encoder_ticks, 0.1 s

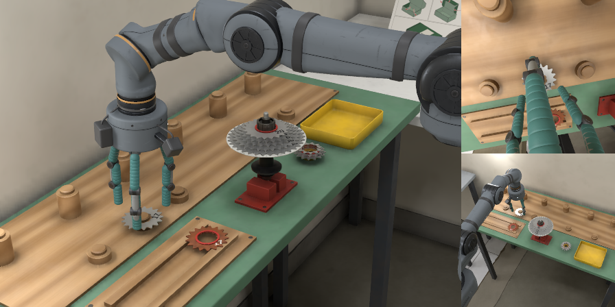R joints 1 -5 81 33 -20 73 -49, 750 39 40, 6 1 -100, 53 -85 2, 84. Torso joints 865. Base. Camera -37 899 775, 50 -72 -48, -83 -55 -3
2056,1992,2967,2426,1820,2884,1494,84,865,0,0,2048

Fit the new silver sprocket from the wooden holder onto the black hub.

2054,1996,2992,2409,1824,2873,1496,83,865,0,0,2048
